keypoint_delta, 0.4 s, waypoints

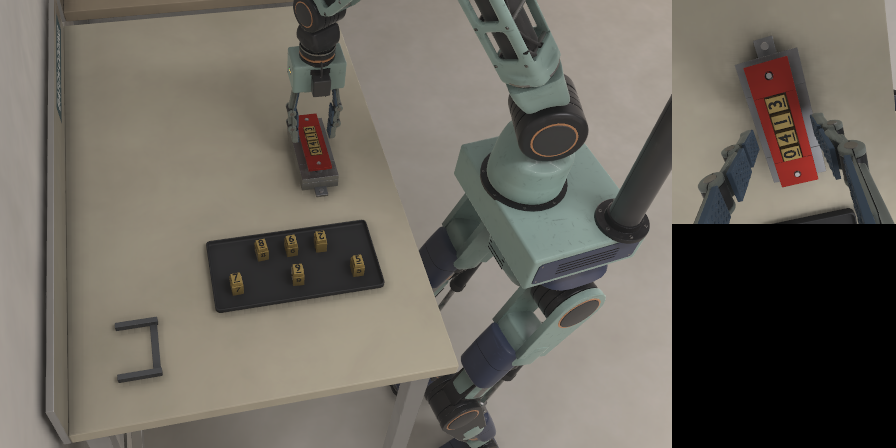R 17 1050 1050, 0 100 0, 98 0 22, 60. Base. Camera 1134, 5 79 61, 100 -6 0

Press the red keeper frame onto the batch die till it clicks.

R500424499476501494525501506 B500500500
